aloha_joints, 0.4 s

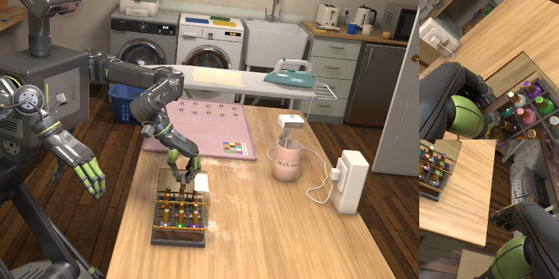R joints 136 86 -115 132 83 -74 39, 387 -313 1057, 0 0 -100, 99 15 0, 96, tips 15 -12 123, 21 106 124, 4 106 125, -13 107 122, -28 104 102. L joints 92 0 -86 80 51 -99 97, 546 -60 1003, 7 0 -100, -93 -37 -6, 9, tips 15 -36 123, 20 -60 125, 3 -59 125, -12 -59 122, -28 -57 109. Torso joints 401. Base. Camera 969 -1081 1626, -30 86 -41, 92 38 11
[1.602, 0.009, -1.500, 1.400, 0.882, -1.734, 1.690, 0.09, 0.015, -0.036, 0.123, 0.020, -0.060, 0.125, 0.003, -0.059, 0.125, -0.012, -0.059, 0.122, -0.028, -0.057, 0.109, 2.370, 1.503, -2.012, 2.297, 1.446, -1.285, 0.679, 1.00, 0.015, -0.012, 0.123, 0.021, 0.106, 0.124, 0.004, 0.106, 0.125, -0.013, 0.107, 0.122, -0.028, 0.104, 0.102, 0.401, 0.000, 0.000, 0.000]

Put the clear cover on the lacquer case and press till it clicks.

[1.595, 0.006, -1.502, 1.390, 0.883, -1.728, 1.680, 0.00, 0.014, -0.052, 0.117, 0.020, -0.050, 0.121, 0.004, -0.053, 0.123, -0.012, -0.058, 0.121, -0.027, -0.058, 0.109, 2.369, 1.503, -2.012, 2.296, 1.446, -1.285, 0.679, 1.00, 0.015, -0.012, 0.123, 0.021, 0.106, 0.124, 0.004, 0.106, 0.125, -0.013, 0.107, 0.122, -0.028, 0.104, 0.102, 0.401, 0.000, 0.000, 0.000]
